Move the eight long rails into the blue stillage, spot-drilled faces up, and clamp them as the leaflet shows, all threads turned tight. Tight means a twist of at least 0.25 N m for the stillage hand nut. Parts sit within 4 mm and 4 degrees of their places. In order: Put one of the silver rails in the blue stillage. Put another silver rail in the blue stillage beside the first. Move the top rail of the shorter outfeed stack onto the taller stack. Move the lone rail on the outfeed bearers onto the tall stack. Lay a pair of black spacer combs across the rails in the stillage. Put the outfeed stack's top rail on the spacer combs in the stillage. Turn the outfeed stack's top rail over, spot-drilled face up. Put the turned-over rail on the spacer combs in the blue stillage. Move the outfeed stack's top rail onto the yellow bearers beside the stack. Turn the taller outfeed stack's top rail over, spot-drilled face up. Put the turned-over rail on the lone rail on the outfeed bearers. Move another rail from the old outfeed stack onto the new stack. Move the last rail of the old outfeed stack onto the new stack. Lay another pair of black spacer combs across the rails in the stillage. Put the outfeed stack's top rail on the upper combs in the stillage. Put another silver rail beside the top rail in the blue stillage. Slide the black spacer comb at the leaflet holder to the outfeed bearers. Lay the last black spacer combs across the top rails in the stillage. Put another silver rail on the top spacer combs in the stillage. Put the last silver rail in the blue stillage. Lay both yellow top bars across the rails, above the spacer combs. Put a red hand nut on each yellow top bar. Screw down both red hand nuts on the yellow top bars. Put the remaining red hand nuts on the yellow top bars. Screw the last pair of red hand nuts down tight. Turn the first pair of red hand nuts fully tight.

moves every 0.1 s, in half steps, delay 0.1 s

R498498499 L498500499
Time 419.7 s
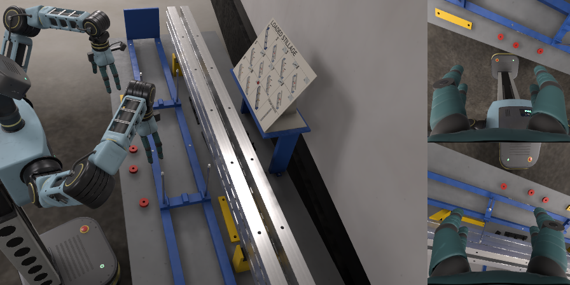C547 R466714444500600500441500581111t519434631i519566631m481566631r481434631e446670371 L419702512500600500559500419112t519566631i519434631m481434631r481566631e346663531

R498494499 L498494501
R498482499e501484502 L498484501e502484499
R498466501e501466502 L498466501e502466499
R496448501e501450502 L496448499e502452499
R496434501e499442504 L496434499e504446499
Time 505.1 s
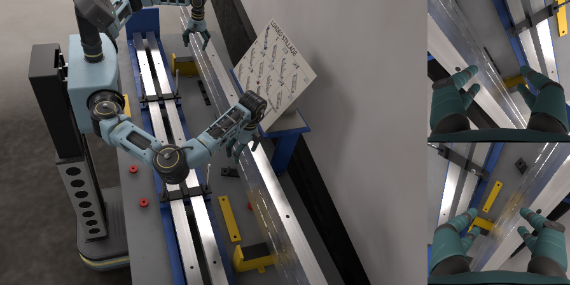C547 R552722451499600501578501563067t519458631i519542631m481542631r481458631e493689408 L501722618499600499400499509068t519542631i519458631m481458631r481542631e426678623

R597498504499572496500 L581500552503428497500
R580498502499560498500 L566502544503440497500
R551500502499540498500 L542502530503460497500
R525498499499520496500 L519500515
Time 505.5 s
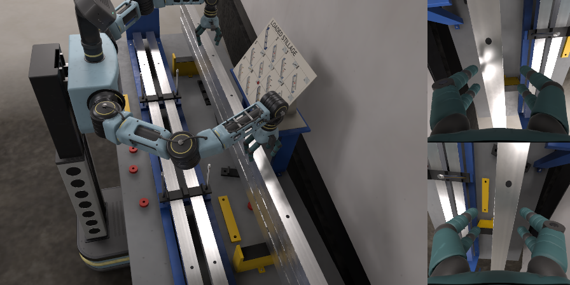C547 R566722452498600501595501532067t519458631i519542631m481542631r481458631e499687420 L513723626499600499403499474068t519542631i519458631m481458631r481542631e437677618

L504498505501492498500
hold
hold
hold
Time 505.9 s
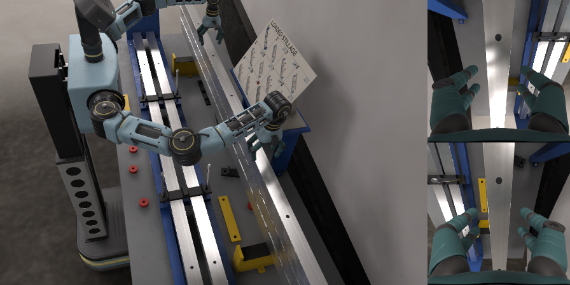C547 R567722452500600500596500529067t519458631i519542631m481542631r481458631e499687420 L514722627500600500404500471068t519542631i519458631m481458631r481542631e438677617

hold
hold
R498530499 L498530499
R498558499 L498558499
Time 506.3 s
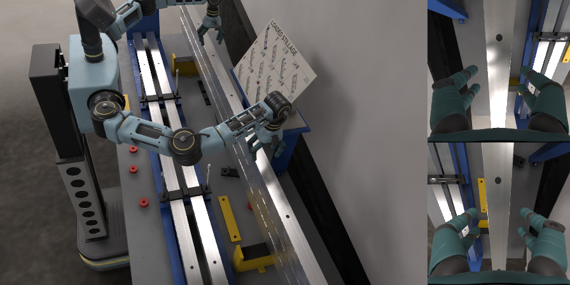C547 R567723452500600500596500529067t519458631i519542631m481542631r481458631e499687420 L514723627500600500404500471068t519542631i519458631m481458631r481542631e438677617

R498572499 L498572499e501522504
R498562501 L500562500
R498540501500500500500 L498540501
R498520499 L496520499
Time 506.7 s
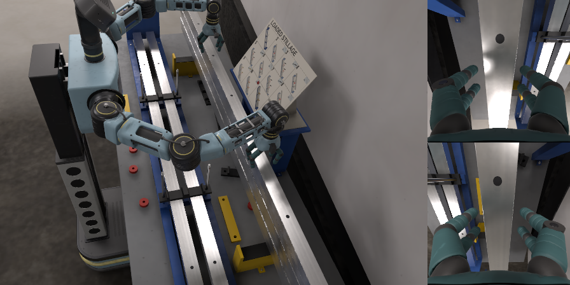C547 R567734452500600500596500529067t519458631i519542631m481542631r481458631e499692419 L515734627500600500404500471068t519542631i519458631m481458631r481542631e438681618

hold
hold
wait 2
Rt500505500i500495500m500494500r500506500 Lt500495500i500505500m500505500r500495500
hold
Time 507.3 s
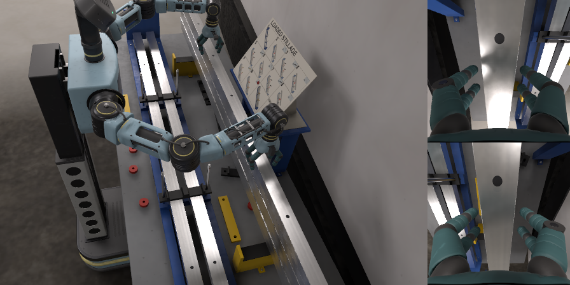C547 R567735452500600500596500529067t519459631i519542631m481542631r481458631e499692419 L514735627500600500404500471068t519542631i519458631m481458631r481542631e438681618

Rt500505500i500495500m500494500r500506500 Lt500495500i500505500m500505500r500495500
Rt500505500i500495500m500495500r500505500 Lt500495500i500505500m500505500r500495500
Rt500505500i500495500m500495500r500505500 Lt500495500i500505500m500505500r500495500
Rt500505500i500495500m500495500r500505500 Lt500495500i500505500m500505500r500495500
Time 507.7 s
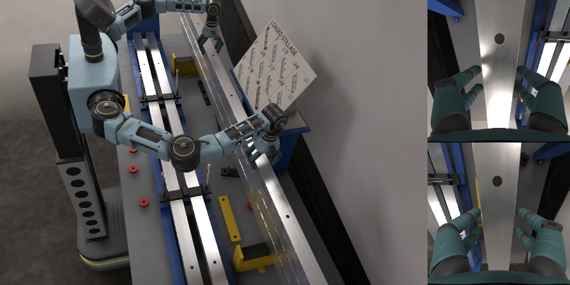C547 R567735452500600500596500529054t519465631i519536631m481535631r481465631e499692419 L514735627500600500404500471055t519535631i519464631m481464631r481536631e438681618

Rt500505500i500495500m500495500r500505500 Lt500495500i500505500m500505500r500495500
Rt500499500i500495500m500495500r500500501 Lt500495500i500505500m500505500r500495500
R498500501t500499500i500495500m500499500r500499500 Lt500501500i500500501m500500501r500495500
Rt500506499i500493499m500493499r500508499 Lt500499500i500502500m500502500r500498500
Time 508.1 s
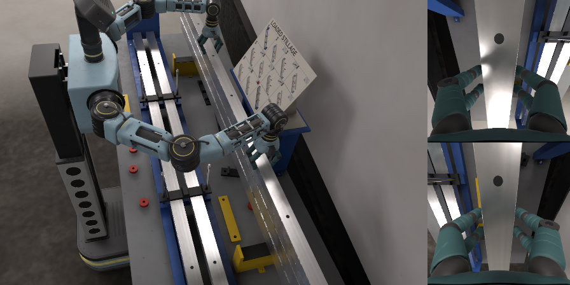C547 R567735452500600500596500529048t519467631i519531631m481531631r481467631e499692419 L514735627500600500404500471047t519531631i519468631m481468631r481532631e438681618

Rt500517496i500479495m500479495r500524494 Lt500489498i500517497m500517497r500484497
Rt500526492i500466487m500466487r500537486 Lt500479494i500531490m500531490r500470490
Rt500527491i500462484m500462484r500539484 Lt500473491i500539483m500539483r500461483
hold
hold
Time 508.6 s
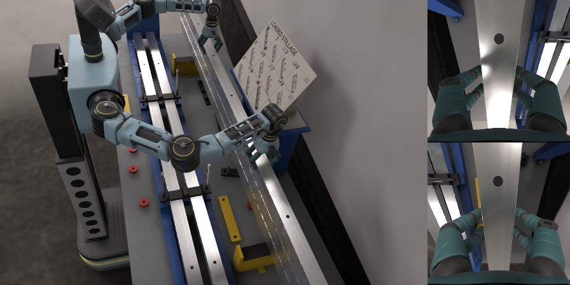C547 R567735452500600500596500529043t519470630i519529631m481529631r481470631e499693419 L514735627500600500404500471043t519529630i519470631m481470631r481529631e438681618

hold
R489486497 L491488496
R473466491e492486479 L474468491
R443456483e476486451 L445458482
R405458473e455488421 L404458471
R373462461e440496407 L373468461
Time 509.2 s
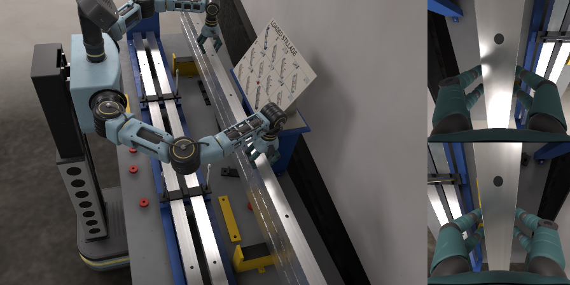C547 R564732451500600500596500529043t519470630i519530631m481530631r481470631e495691411 L511733626499600500404499471043t519529630i519470631m481470631r481529631e430680622

R359474457 L359472457
R359482457 L361480456
R366490459 L368486458
R368494458 L368492458
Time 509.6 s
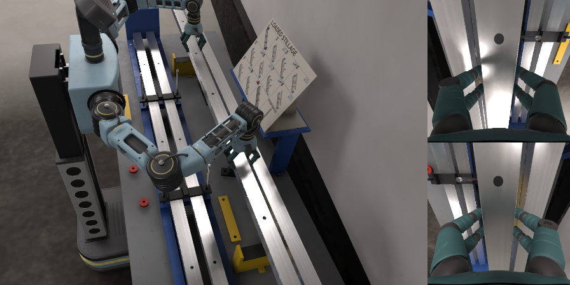C547 R541729444502600500596499529043t519470630i519530631m481529631r481470631e481691395 L488729619501600501404501471043t519529630i519470631m481470631r481529631e409683628

R366492459 L366492459
R361490458 L363490458
R359490459 L361490458
R361492458 L363492458
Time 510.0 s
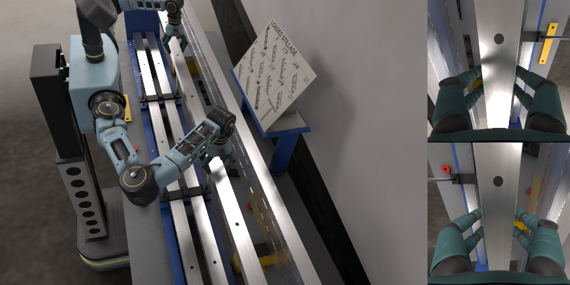C547 R520729438501600500596499529043t519470630i519530631m481529631r481470631e463690383 L467729612501600500404501471043t519529630i519470631m481470631r481529631e390690627

R366496459 L365494457
R384518464 L383518462e397548458
R414554474e404488485 L414556474e413544458
R448590484e440492494 L450592485e438534465
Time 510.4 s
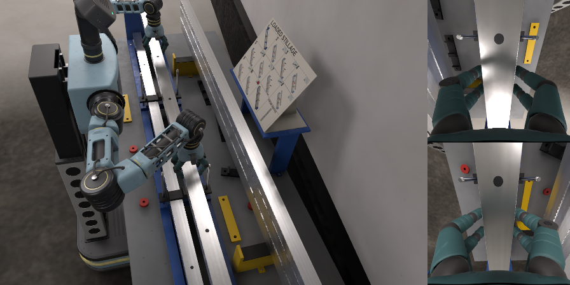C547 R499731431501600500596499529043t519470630i519529631m481529631r481470631e442686378 L446731606501600501404501471043t519529630i519470631m481470631r481529631e372698621

R477616494e477498498 L477616494e460516476
R493624498e502498501 L493624496e477504486
R498628499e521500502 L496628499e490494494
R496624499e532504503 L495626497e505492503
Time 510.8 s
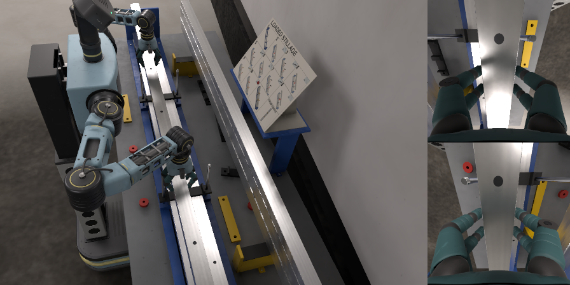C547 R495751430500600500596500529043t519470630i519530631m481529631r481470631e441686378 L442751605499600500404500471043t519529630i519470631m481470631r481529631e367699618

R493622498e541510505 L493622498
R493598498e537514506 L493598498
R496562499 L496562499e516486512
Le510486507
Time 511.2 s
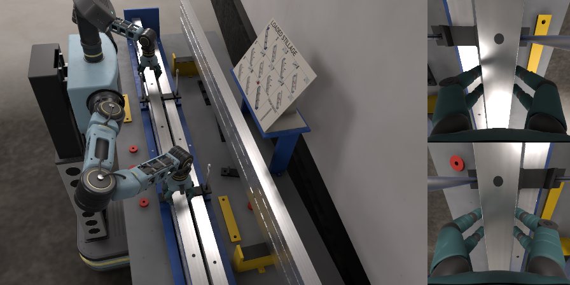C547 R495772430500600500596500529043t519470630i519530631m481529631r481470631e447688379 L442772605499600500404499471043t519529630i519470631m481470631r481529631e370698620

R496502501 L498504501
R496494499
L496494499
hold
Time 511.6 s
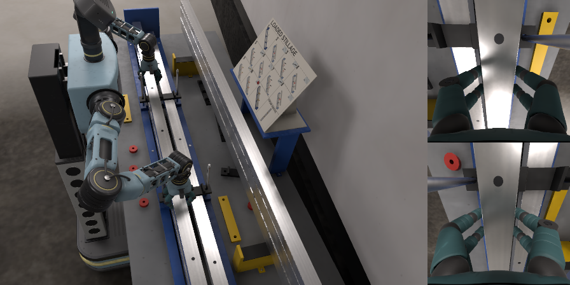C547 R495774430500600500596500529043t519470630i519530631m481529631r481470631e447688379 L442775605500600500404500471043t519529630i519470631m481470631r481529631e371696620

hold
R498510499 L498506499
R498524499 L498522499
R498532499 L498528499
